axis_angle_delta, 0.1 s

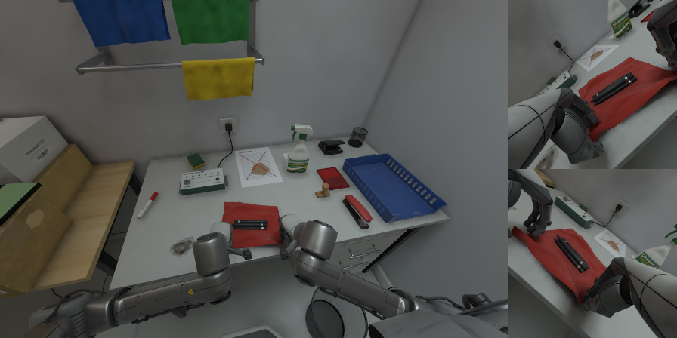R 423 -190 770, 0 0 -100, 99 11 0, 0, tips 17 43 135, 25 53 135, 8 50 135, -11 52 132. L 442 16 766, 0 0 -100, -99 13 0, 34, tips 14 -25 134, 25 -76 136, 6 -75 135, -11 -76 132. Base. Head -11 43. Camera 135 -17 1412, 72 -14 -68, -20 -98 0

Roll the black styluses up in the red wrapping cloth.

right position: 0.0 0.0 0.0; thumb: 0.4 3.3 -1.6; index: -0.5 -1.8 -0.8; middle: -0.2 -0.8 -0.5; ring: 0.0 0.0 0.0
left position: 0.5 0.0 -0.2; rotation: -0.13 -0.64 -0.76 0.6; gripper: 3.4; thumb: 0.0 0.0 0.0; index: 0.1 0.0 0.0; middle: 0.0 0.0 0.0; ring: 0.0 0.1 0.0
